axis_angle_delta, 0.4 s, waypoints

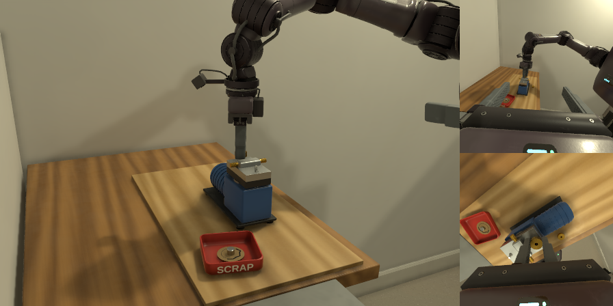R 570 -280 146, 0 1 -100, -49 -87 0, 23. L 513 173 334, -3 -99 -10, -100 2 7, 110. Base. Camera 963 470 434, -42 -85 -33, -90 44 1

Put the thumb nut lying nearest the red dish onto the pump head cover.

right position: -0.1 0.0 -0.1; rotation: 0.00 0.00 -1.00 50.8; gripper: 1.4
left position: 0.0 0.0 0.0
base: 0.0 0.0 0.0
